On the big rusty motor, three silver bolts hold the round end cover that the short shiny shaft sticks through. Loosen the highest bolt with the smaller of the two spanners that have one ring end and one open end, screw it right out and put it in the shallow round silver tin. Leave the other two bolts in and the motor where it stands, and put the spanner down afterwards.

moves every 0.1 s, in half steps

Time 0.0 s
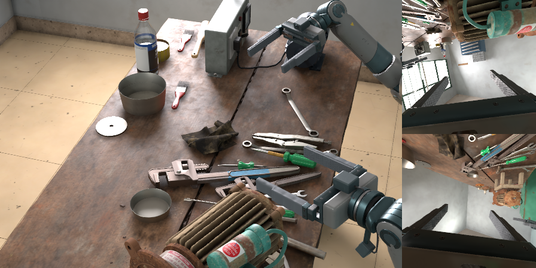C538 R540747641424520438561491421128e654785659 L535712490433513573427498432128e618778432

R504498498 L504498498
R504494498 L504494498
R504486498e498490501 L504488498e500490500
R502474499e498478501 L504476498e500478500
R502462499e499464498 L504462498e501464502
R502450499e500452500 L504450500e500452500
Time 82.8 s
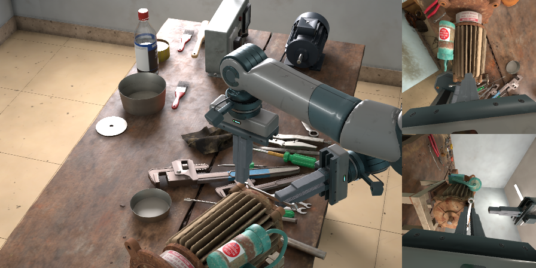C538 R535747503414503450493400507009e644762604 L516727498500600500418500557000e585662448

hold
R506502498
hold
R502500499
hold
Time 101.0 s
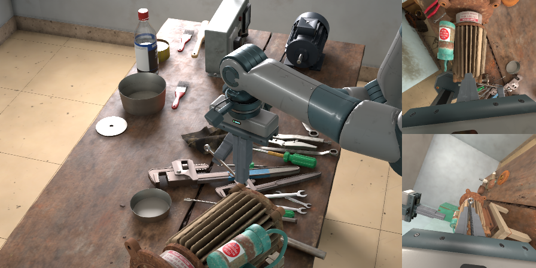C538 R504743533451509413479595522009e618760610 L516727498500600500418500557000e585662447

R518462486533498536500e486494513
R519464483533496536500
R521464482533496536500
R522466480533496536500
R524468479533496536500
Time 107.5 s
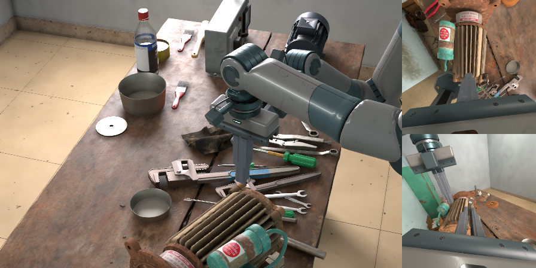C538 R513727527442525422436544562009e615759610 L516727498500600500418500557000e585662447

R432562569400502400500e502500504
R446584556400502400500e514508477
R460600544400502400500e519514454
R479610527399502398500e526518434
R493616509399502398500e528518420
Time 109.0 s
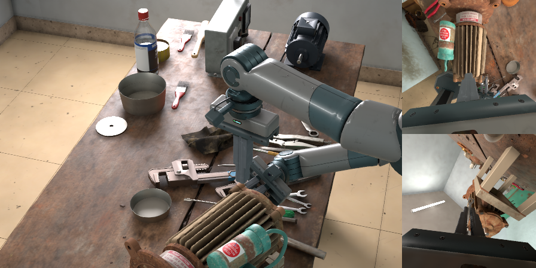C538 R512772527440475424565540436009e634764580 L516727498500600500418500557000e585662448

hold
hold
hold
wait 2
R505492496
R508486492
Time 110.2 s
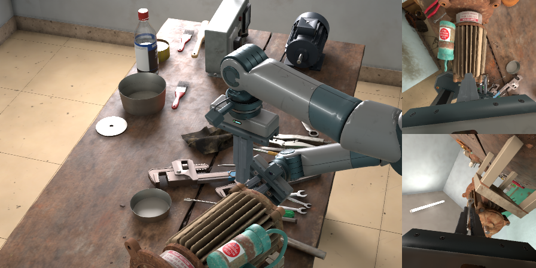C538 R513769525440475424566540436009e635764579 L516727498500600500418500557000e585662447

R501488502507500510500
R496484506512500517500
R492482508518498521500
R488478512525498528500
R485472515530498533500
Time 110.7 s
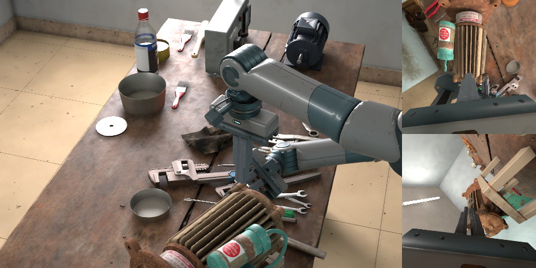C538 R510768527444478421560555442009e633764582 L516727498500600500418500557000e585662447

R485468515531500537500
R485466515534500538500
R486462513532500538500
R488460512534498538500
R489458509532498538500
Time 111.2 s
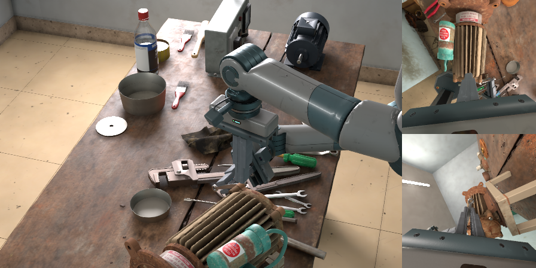C538 R506762531448485416543581459009e627764589 L516727498500600500418500557000e585662447

R492458508532498538500
R494458507532498538500
R495456504531498537500
R499456503531498537500
R500456500531498537500
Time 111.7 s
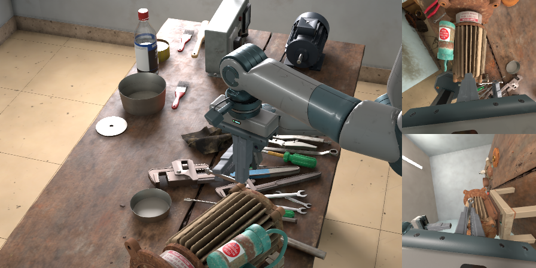C538 R504755533451494413520596482009e623763597 L516727498500600500418500557000e585662447

R502456499531498537500
R503456497531498537500
R507456495533498536500
R508456494533498536500
R509458492531498537500
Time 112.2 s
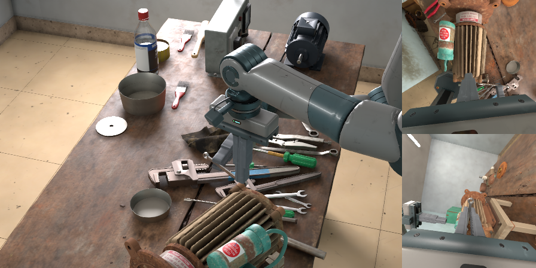C538 R503747534451504413494600508009e620762603 L516727498500600500418500557000e585662447

R511458491531496537500e483494516
R514460487531496537500
R516460487533496536500
R517462484533496536500
R519464483533498536500
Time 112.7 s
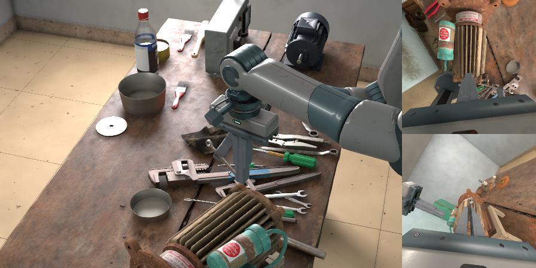C538 R505740532450513414469590531009e617760607 L516727498500600500418500557000e585662447

R521466482533498536500
R522466480533496536500
R524468479533496536500
R524470479532496534500e489498505
R525472478532498534500
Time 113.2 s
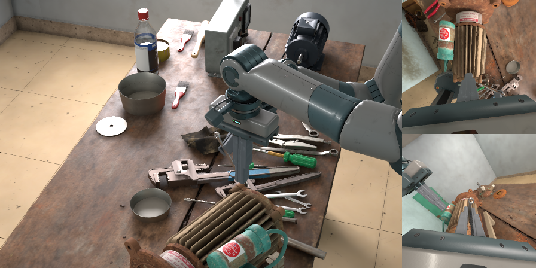C538 R508734530446520418450571550009e616759610 L516727498500600500418500557000e585662447

R526474475532498534500
R528476475533498536500
R528480475535496535500
R530482474535496535500
R530484474535496535500
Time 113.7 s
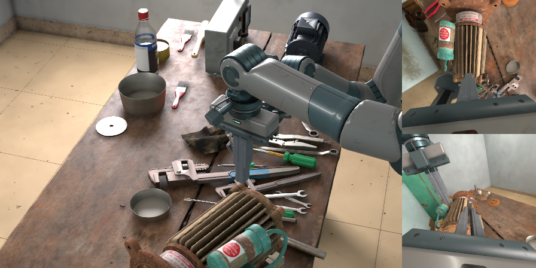C538 R513730525440526424435539565009e616760609 L516727498500600500418500557000e585662447

R532486473535498535500e503504488
R532490473535498535500e506506484
R532492473534498533500
R531496471534498533500
R531498471535496535500
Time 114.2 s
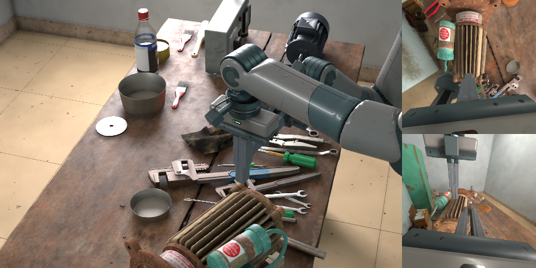C538 R518728520433528431429504571009e618761606 L516727498500600500418500557000e585662447

R532500473535496535500
R532504473535498535500
R530506474535498535500
R530508474535498535500
R530512474537498534500
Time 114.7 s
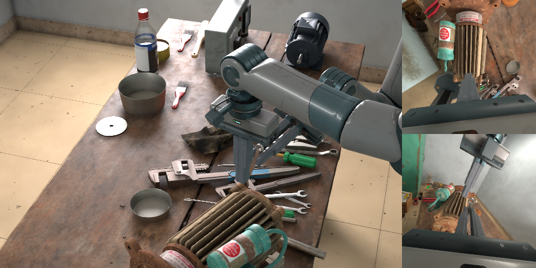C538 R524729514426525438433469567009e623762604 L516727498500600500418500557000e585662447

R528514475537498534500
R526516475537498534500e532504488
R525518478537498534500e534502492
R525520478537498534500e534502494
R524522479537500534500e531502497
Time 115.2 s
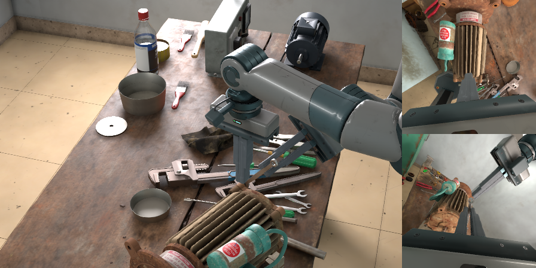C538 R528732510420521443444438555009e630762601 L516727498500600500418500557000e585662448

R522524480537500534500e530502500
R521526482537500534500e530500500
R519528483537500534500e530500500
R518530486537500534500e531500502
R514532487537500534500
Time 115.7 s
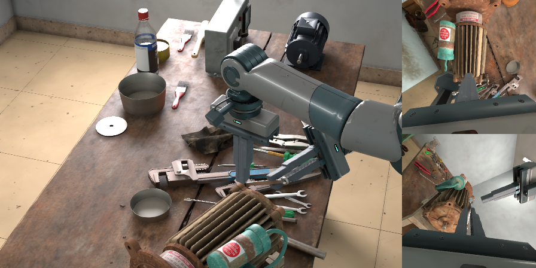C538 R532738506416513448464414536009e638762601 L516727498500600500418500557000e585662448

R513532490537500534500
R511534491537500534500
R508534494537500534500
R507534495537500534500
R506532498533502531500
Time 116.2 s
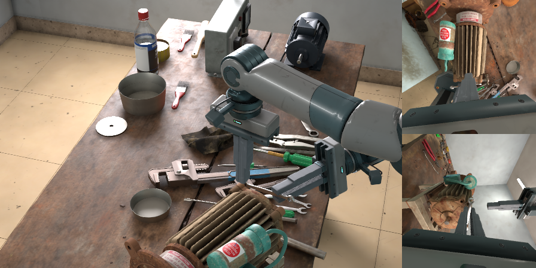C538 R534745504414505450487402513009e645762601 L516727498500600500418500557000e585662448

R504528498529502527500
R503522501522502521500
R501514502515502515500
R501502502503502503500
R503490501494502492500
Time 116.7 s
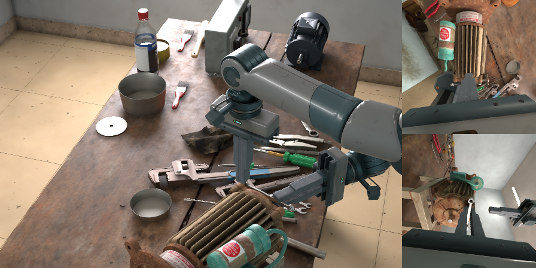C538 R534749504413500450499400502009e650761599 L516727498500600500418500557000e585662448

R506486498488502488500
R510486493489500490500
R516492487
R520494485
R516496487
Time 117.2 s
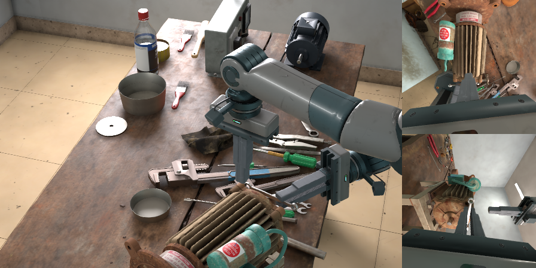C538 R536747502413503450492401508009e650762598 L516727498500600500418500557000e585662448

hold
R506502498
hold
hold
R502498499
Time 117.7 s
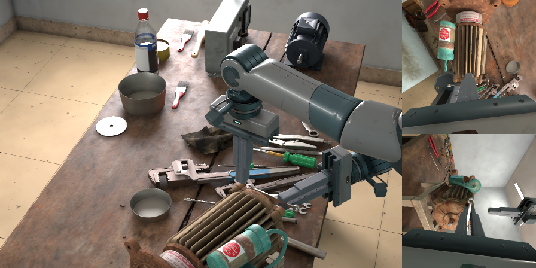C538 R537747502413503450492401508009e651761597 L516727498500600500418500557000e585662447

R505490502495500493500
R511476506484500483500
R508458514468500466500
R499440518451500452500
R481426526434500435500
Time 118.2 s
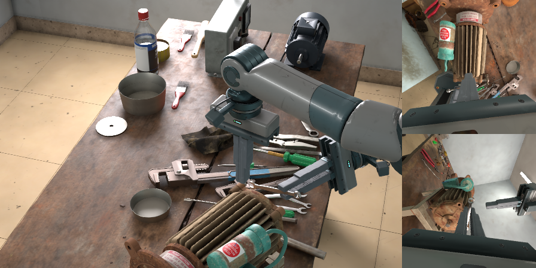C538 R537740504415511449472408528009e647762600 L516727498500600500418500557000e585662448

R464414538419500420500
R450414550410500408500
R441424560406498404500
R436442567406498404500
R430464574406498404500e400488531
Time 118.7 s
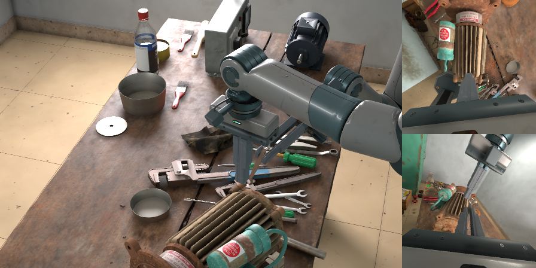C538 R524726516428527436430477568009e625762601 L516727498500600500418500557000e585662448

R425486578405500402500e426486536
R423510579402500401500e452486534
R424532577400502402500e474490526
R429556572400502400500e494498507
R440574563400502400500e504504485
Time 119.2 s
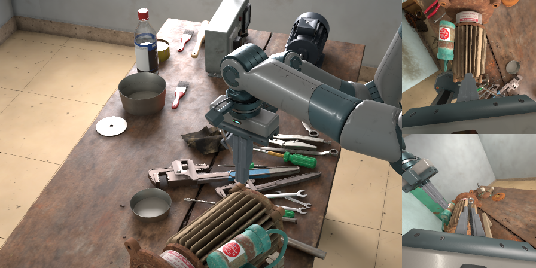C538 R508732532447520417450571549009e615760608 L516727498500600500418500557000e585662447

R454592550400502400500e514510461
R469606535400502400500e519512444
R487616516399502398500e525514428
R506618498399502398500e532514418
R524614479401502399500e541514410
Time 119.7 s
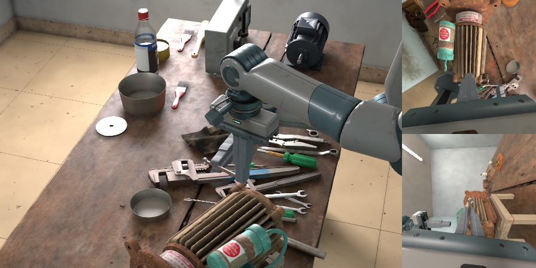C538 R503755537452492413519596481009e620762597 L516727498500600500418500557000e585662447

R535604465406502404500
R544586457414500413500
R544566457429500426500
R540544463445500443500
R531526471463500460500
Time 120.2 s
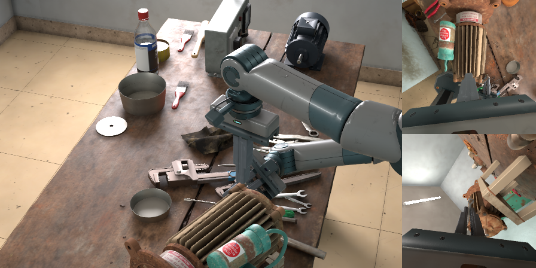C538 R511771529442476422562548438009e631764580 L516727498500600500418500557000e585662447

R516512478480500478500
R504502485
R497498488497498497500
R496496491
R498496494
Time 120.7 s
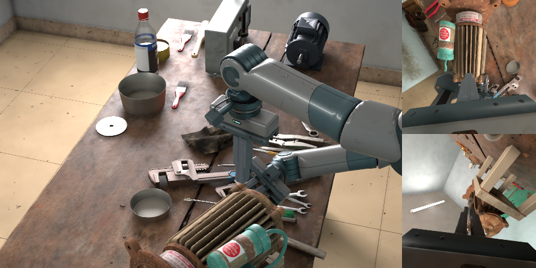C538 R511772526441475423566539436009e633764577 L516727498500600500418500557000e585662448

hold
hold
R506492498
R508488494
R509484492499500503500
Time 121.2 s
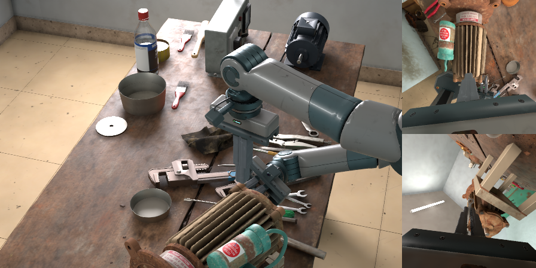C538 R512771526441475423566539436009e633764577 L516727498500600500418500557000e585662447

R509482492
R509482492
R508484494
R506488498503500503500
R501488502508500508500
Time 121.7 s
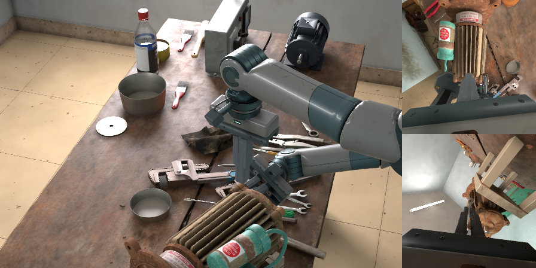C538 R512769525441475423565541436009e635764576 L516727498500600500418500557000e585662447

R495484504513500516500
R492482508519500522500
R488478512524498529500
R484472513530498533500
R483468516531498537500
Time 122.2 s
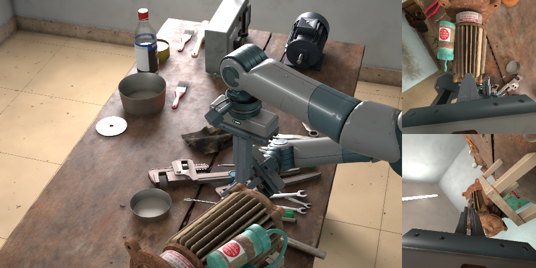C538 R510767528445479419557561445009e631764580 L516727498500600500418500557000e585662447

R485466515534500538500
R486464513532500538500
R488460512534500538500
R489458509534498538500
R491458508534498538500
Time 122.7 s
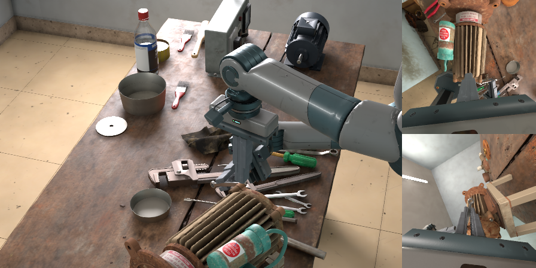C538 R506761532450487415538585464009e626764588 L516727498500600500418500557000e585662447

R493456505532498538500
R495456504531498537500
R498456501531498537500
R500456500531498537500
R501456497531498537500
